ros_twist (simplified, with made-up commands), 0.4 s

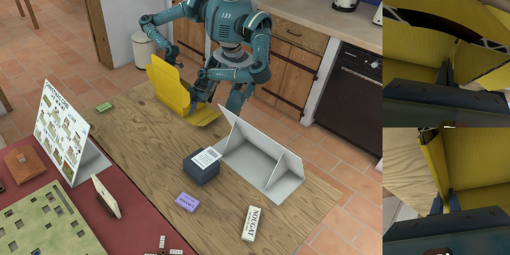R 451 -78 853, 38 1 -92, -3 100 -1, 15. L 457 156 822, 51 3 -86, -5 100 1, 2. Base. Camera 1251 1005 1816, -50 -53 -69, -73 68 0

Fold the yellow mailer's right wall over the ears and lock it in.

right_twist: {linear: {x: 0.000, y: -0.007, z: -0.027}, angular: {x: 0.04, y: -0.19, z: 0.00}}
right_gripper: {position: 0.009}
left_twist: {linear: {x: 0.000, y: 0.000, z: 0.000}, angular: {x: 0.00, y: 0.00, z: 0.00}}
left_gripper: {position: 0.000}
cmd_vel: {linear: {x: 0.000, y: 0.000}, angular: {z: 0.000}}
